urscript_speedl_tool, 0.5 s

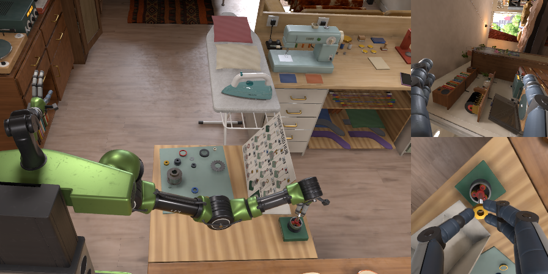R 491 1283 863, 2 100 0, -50 1 -87, 13, tips 0 -16 145, 12 13 147, -12 14 146. L -628 1027 1281, 3 -32 95, 1 95 32, 126, tips 0 75 145, 12 -74 147, -12 -74 147. Base. Camera 2203, 5 71 70, 100 -7 0

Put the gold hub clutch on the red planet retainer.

speedl(in_tool([0.000, -0.001, 0.042, 0.00, 0.00, 0.00]), a=5) # right
rq_move(255) # right
set_thumb([0.000, 0.000, 0.000]) # right
set_index([0.000, 0.000, 0.000]) # right
set_middle([0.000, 0.000, 0.000]) # right
speedl(in_tool([0.000, 0.000, 0.000, 0.00, 0.00, 0.00]), a=5) # left
rq_move(0) # left
set_thumb([0.000, 0.000, 0.000]) # left
set_index([0.000, 0.000, 0.000]) # left
set_middle([0.000, 0.000, 0.000]) # left
set_base([0.000, 0.000, 0.000])
